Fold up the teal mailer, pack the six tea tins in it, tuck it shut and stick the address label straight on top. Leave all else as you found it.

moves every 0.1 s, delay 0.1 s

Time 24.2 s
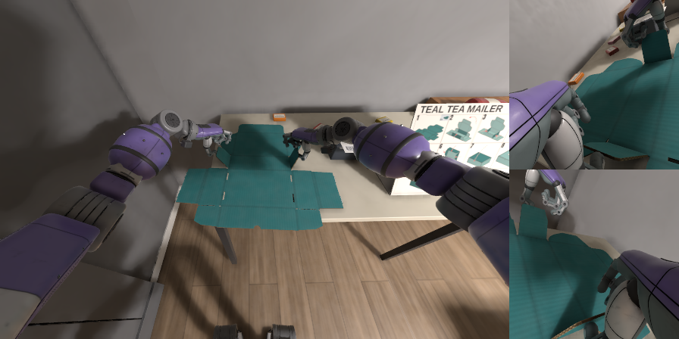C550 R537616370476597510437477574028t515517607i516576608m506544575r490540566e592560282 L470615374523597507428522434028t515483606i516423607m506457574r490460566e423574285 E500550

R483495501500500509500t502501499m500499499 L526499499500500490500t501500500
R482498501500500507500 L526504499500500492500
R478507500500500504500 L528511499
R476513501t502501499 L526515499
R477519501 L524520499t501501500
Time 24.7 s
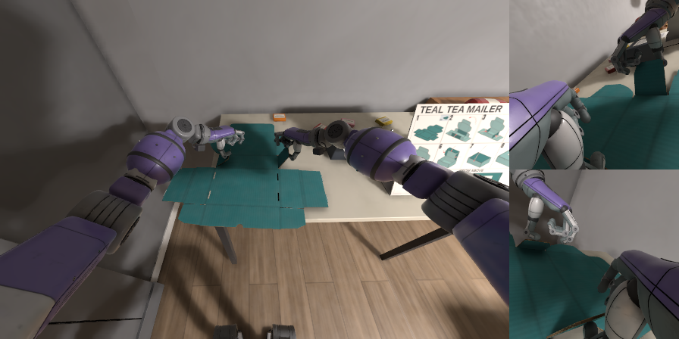C550 R527617371465593511440469574027t516518607i516576608m506543574r490540566e589564283 L485616374536593506432531434028t516483606i516423607m506457574r490460566e430578285 E500550

R480523501 L519524499
R485527501t501500499 L514527499
R491526501t500499500 L509526499t499500500
R495518499t499499500 L505517500
R499504499m500500501 L501502500
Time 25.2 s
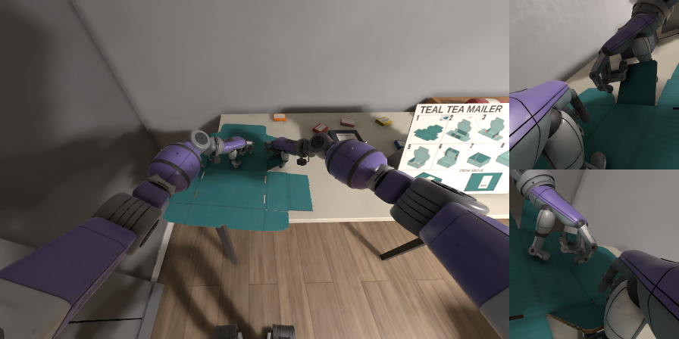C550 R519628372465593511440469574027t517518606i516576608m506544573r490540566e579570285 L493629373536593507432531434028t516483607i516423607m506457574r490460566e439580286 E500550

R501487499e511490502 L498485500e489498500
R504469500e520479503 L495468501e481495500
R509451501500501498500e526469504 L492451501500500501500
R512448494500500496500t500499500e530464501 L488448495500500504500
R515465473499501493500e538467489 L483465474500500507500
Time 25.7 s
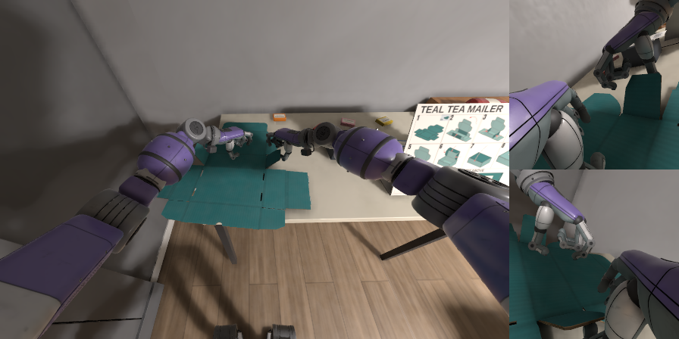C550 R521614371467594511440470574027t516518606i516576608m506544575r490540566e585563286 L490614373534594507431530434028t516483607i516423607m506457574r490460566e433578286 E500550

R518486452498501492500e544474477 L477486454499499508500
R524504442498501492500 L471504445498499508500
R529513444498500492500 L466514447499499508500
R532519449498500493500 L464519452499500507500
R534521449498500493500 L462521452499501507500
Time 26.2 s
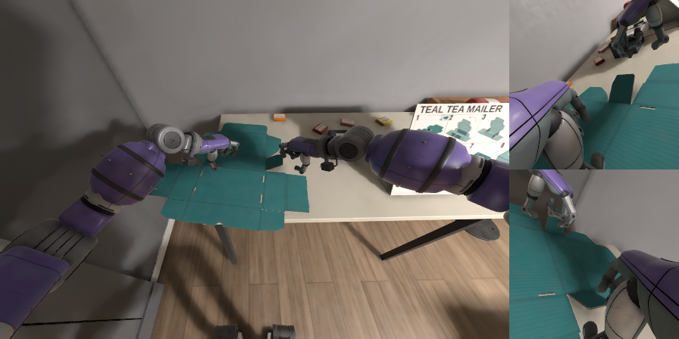C550 R533611347481598510437480575028t516517606i516576608m506544575r490540566e605552274 L476611351520598507429520432028t516483607i516423607m506457574r490460566e412580272 E500550

R533520447499499494500 L462520451500501506500
R532518446500499494500 L462519449500501505500
R532518448500499495500 L463519450500502505500
R531518453500499496500 L465518456500502505500
R518511472 L480511474
